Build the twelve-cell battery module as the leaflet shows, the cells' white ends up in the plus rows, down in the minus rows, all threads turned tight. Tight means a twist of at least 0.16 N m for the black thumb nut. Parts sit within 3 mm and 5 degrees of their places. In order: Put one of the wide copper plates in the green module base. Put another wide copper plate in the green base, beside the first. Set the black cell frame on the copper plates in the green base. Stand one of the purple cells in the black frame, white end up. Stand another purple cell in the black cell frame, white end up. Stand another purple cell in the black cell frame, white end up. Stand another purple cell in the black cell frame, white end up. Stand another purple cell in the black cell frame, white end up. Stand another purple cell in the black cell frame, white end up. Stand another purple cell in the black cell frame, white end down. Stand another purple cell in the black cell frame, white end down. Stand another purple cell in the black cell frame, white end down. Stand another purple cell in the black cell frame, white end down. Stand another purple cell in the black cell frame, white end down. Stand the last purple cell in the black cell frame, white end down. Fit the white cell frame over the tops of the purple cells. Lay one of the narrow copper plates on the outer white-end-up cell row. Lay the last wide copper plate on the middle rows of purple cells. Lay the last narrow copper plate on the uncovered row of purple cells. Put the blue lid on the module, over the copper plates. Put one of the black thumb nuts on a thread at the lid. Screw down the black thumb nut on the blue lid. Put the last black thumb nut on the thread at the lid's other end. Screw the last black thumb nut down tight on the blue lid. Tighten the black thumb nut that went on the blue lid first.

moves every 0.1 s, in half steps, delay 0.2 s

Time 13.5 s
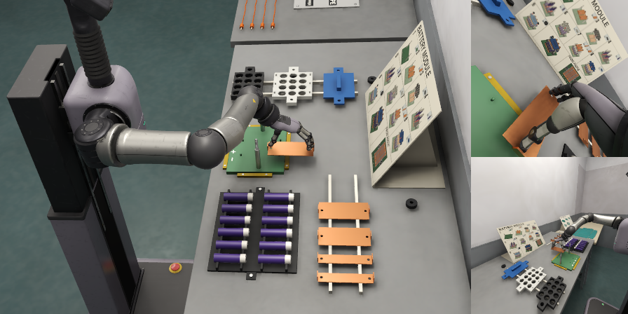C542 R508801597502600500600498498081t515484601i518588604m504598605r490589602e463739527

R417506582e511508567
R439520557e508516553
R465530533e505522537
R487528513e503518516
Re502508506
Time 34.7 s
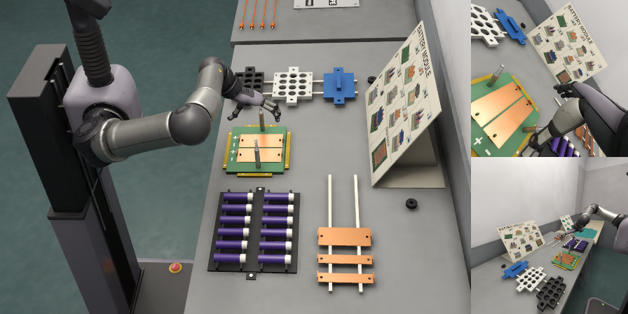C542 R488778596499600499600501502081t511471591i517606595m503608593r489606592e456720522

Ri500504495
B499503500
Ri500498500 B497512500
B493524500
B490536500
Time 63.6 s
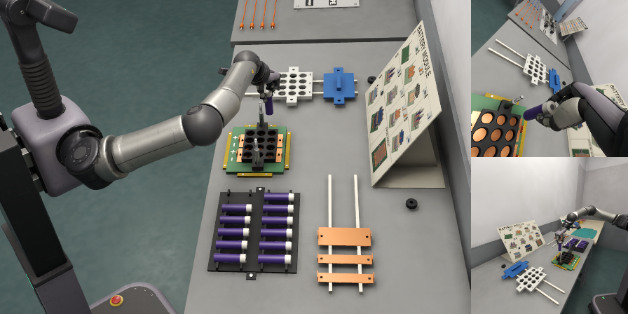C542 R498775616501600502558498581009t513525604i513555605m505538553r492536547e461724525

R501532496
R501558496
R500572497
R497574500
R496562501
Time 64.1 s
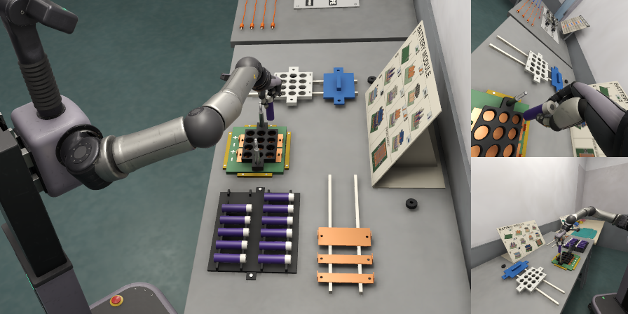C542 R499783615500600502558499581009t513525604i513555605m505538553r492536547e462726525

R497548500
R497536500
R497532500t500511497i502490497e504520501
R496526501
R497518500
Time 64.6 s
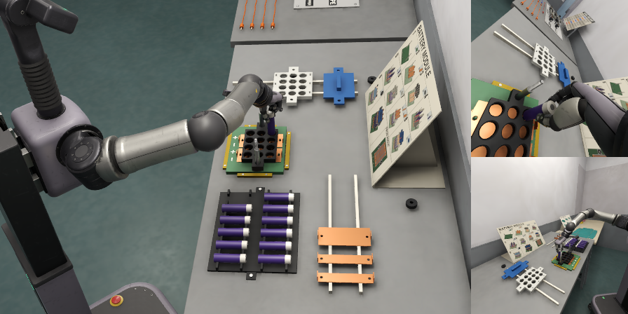C542 R499795615500600502558499581009t513525604i513555605m505538553r492536547e463730527

hold
hold
hold
Rt501508498i501492498
Rt500503499i500497499
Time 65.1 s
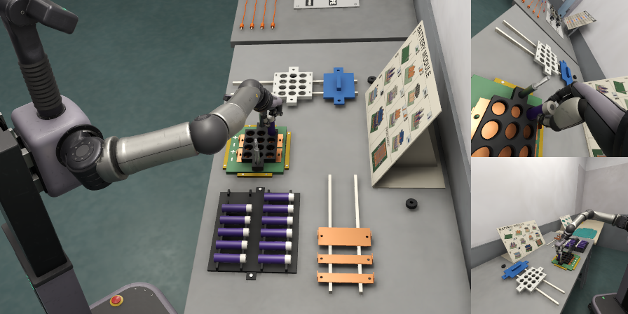C542 R499797615500600502558499581009t512525604i513555605m505538553r492536547e464732527

Rt500499500i500501500
Rt500498500i500502500
Rt500498500
Ri500501500
R499494501
R499478501
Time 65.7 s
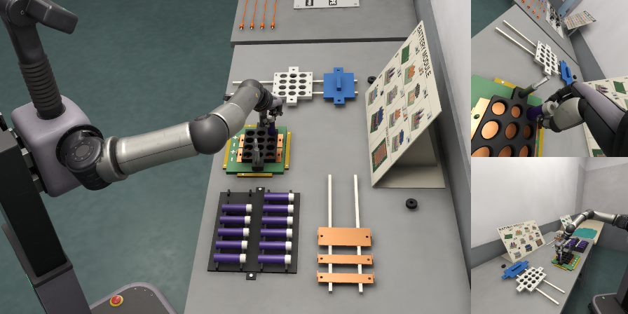C542 R499797615500600502558499581013t512522604i513558605m505538553r492536547e464732527

R497456497501500501500
R491436477501496504500t500499500m500500501r500500501
R483430452504490510500t501499500i500499500m500499505r500499504
R474440418504484516500
R469456394507478521500m500500505r500499504
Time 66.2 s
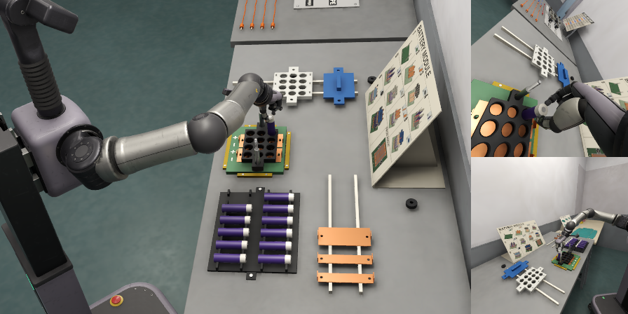C542 R498788612498600503556499583013t512522604i513558605m505537554r492535549e463728522

R465470379507474524500m500500502r500499504e479532373
R463476375509474525500m500500502e472542377
R461482375509474525500m500500502r500500503
R461488375507474527500
R462496373507472527500i499500500m500500502r500500501
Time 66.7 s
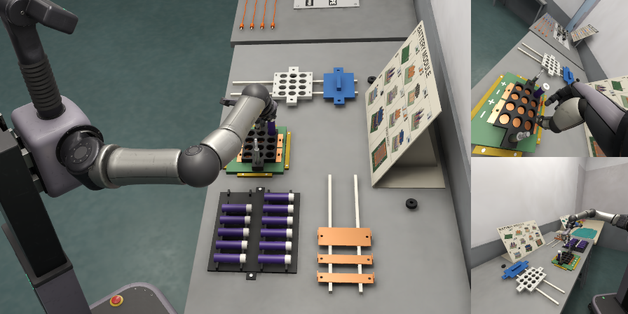C542 R491781588481598507542502591013t512521604i513557605m506537559r492534554e458734496

R463502375507472527500m500500502
R463512375509472525500
R463520377509472525500
R465540384507474524500
R469560394506478523500
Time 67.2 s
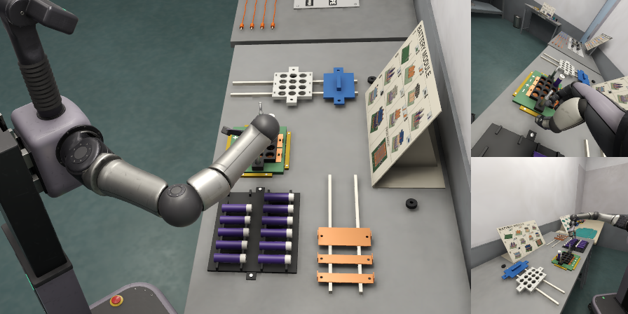C542 R483782561462592508522501597013t512521604i512557605m506537562r492534555e448742479

R477586421503484517500
R484598448503488511500
R490592473
R494574489
R497544497499500501500
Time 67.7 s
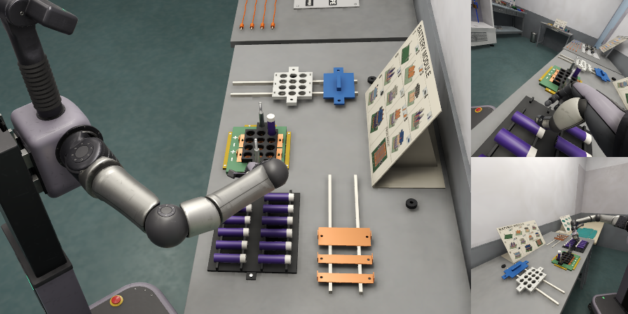C542 R478799544451587506510499599013t512521604i512557605m506537562r492534555e443747473

hold
hold
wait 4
R501512501t500496500i500504500
R503526500500498500500
R503538500
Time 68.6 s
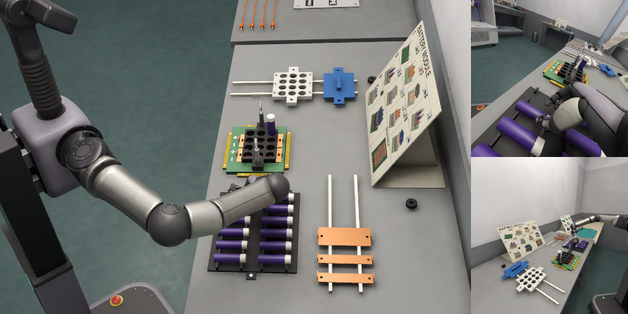C542 R477804544450587505510500599013t512521604i512557605m506537562r492534555e444747474

R500538500
R499528501
hold
hold
hold
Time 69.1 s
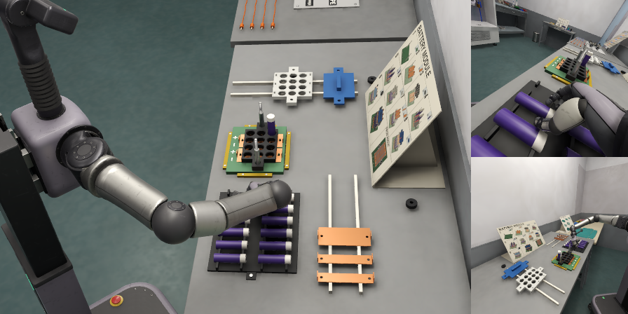C542 R478811544450586505509500600019t512518604i512561605m506537562r492534555e446747476

hold
Rt500506500i500495500
hold
Ri500494500
Rt500505500i500494500
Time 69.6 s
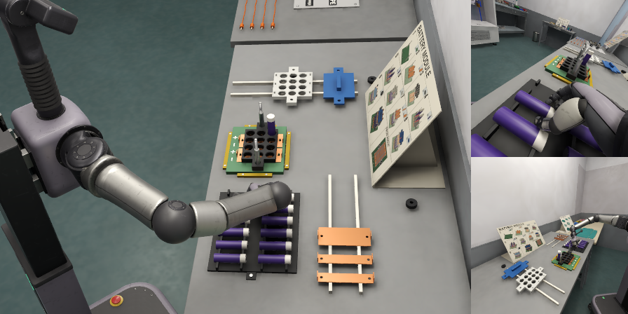C542 R478812544450587505509500600013t512521604i512558605m506537562r492534555e446747476

Ri500494500
Rt501502499i501497499
R496492501i501497499m500500499r500500499
R492480500m500500498r500500498
R482462502
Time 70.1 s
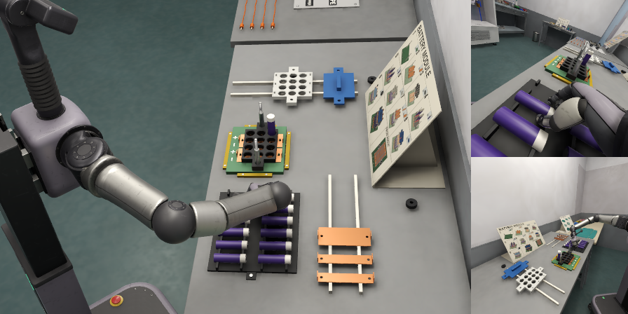C542 R478811544450587505509500600010t513523604i513555606m506537562r492534555e446747476

R469448503m500500498r500500498
R458444506
R451452508
R458466506
R473482505
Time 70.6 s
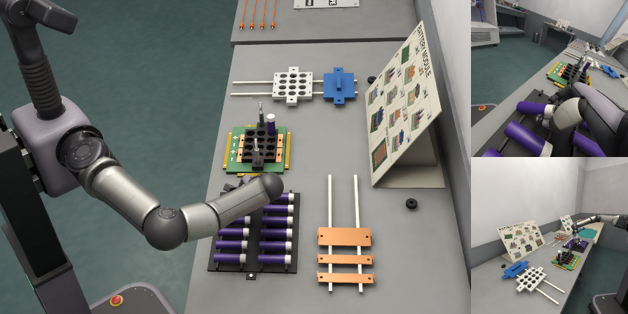C542 R472802544450587505509500600011t513523604i513555606m506537559r492534553e440748471

hold
hold
hold
hold
hold
R499498501t500507499i500494498m500500499r500500499
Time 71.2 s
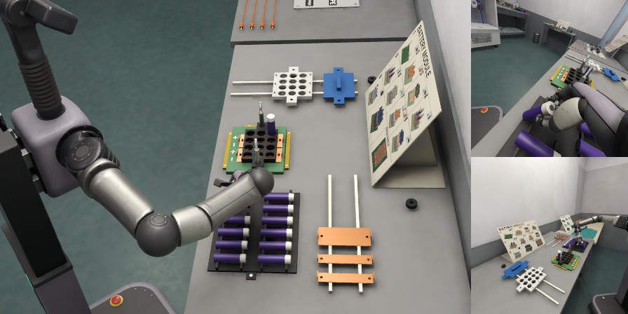C542 R468800545450587505509500600011t513523604i513555606m506537559r492534553e438748469

R499494501t501510498i501491497m500500497r500500498
R499478501r500500498
R500456503499502499500t501510498i502491498m500500497r500500498
R504426513499504496500m500500497r500500498
R510406527499506493500r500500498
R523400551496512487500i501490497m500500498r500501498
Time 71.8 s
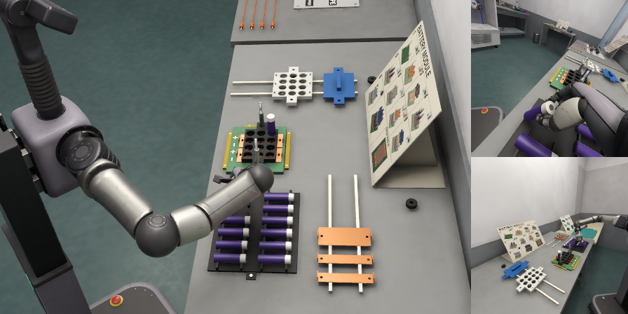C542 R469794545451587505510500599009t513524604i513554605m506537555r492534550e437748469

R533408572494518483500
R541422590493524479500
R545432600493526476500
R548442606493528473500m500501499r500501499e554460562
R551448608491530472500e553458569
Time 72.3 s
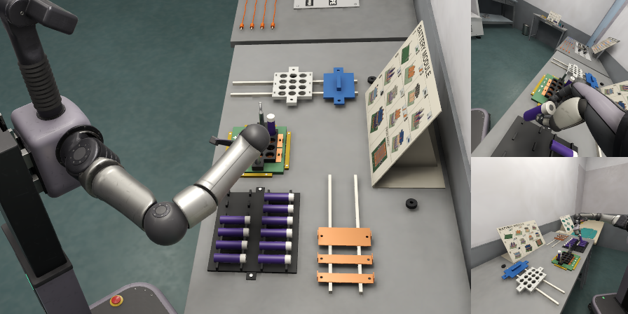C542 R476776560463593507523502597009t513524605i513554605m506537553r492535548e445742475

R552458610491530472500e552458576
R552464613491530472500
R554472614493530470500
R552482615493530470500
R548504606494528472500
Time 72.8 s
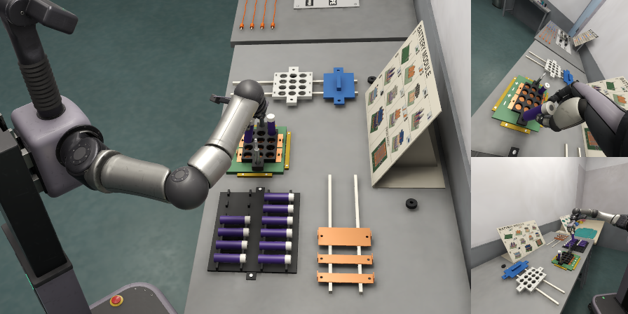C542 R488767583484598506544502590009t513524605i513554605m506538552r492536547e456732492

R541530590493524476500
R527548558496516484500
R514552528498508490500
R504538507
R499518499500502497500e503512500
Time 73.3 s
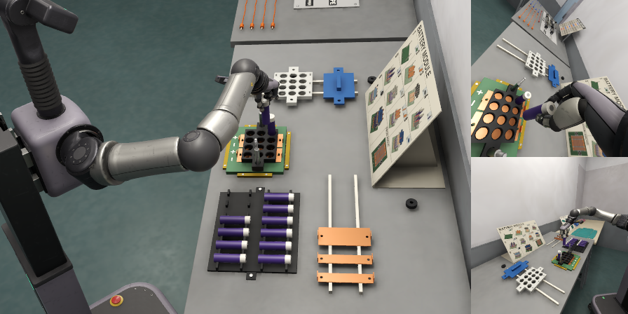C542 R497772600499600503558498582009t513524605i513554605m506538552r492536547e460727508

hold
hold
hold
hold
hold
R499512499497500500500
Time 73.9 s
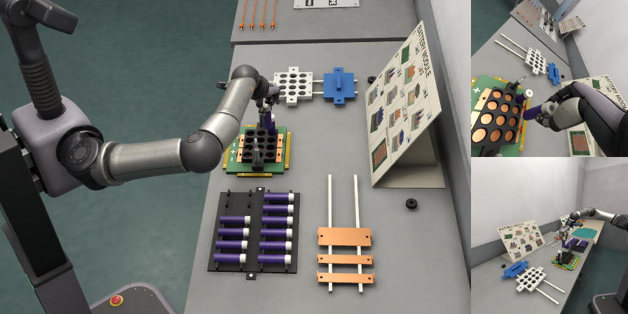C542 R497775600500600503558498581009t513524605i513554605m506538552r492536547e461729508

R499526499494500500500
R499552499
R500570500496500501500
R497576500499500501500
R497568500
R497552500
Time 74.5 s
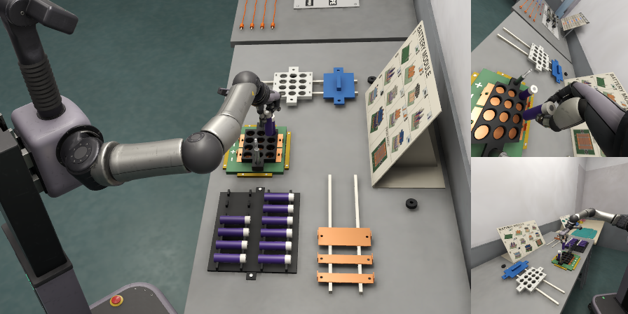C542 R497784600499600500558500581009t513524605i513554605m506538552r492536547e462731510

R497540500e504520501
R497532500
R499528501
R497518500
hold
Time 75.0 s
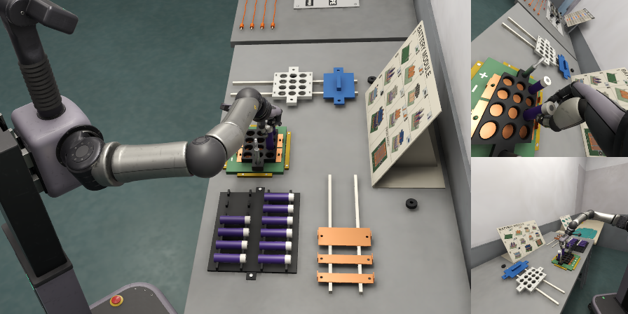C542 R497795600499600500558500581009t513524605i513554605m506538552r492536547e463735511

R496500501
hold
hold
Rt501505499i501495499
Rt501500500i500499500
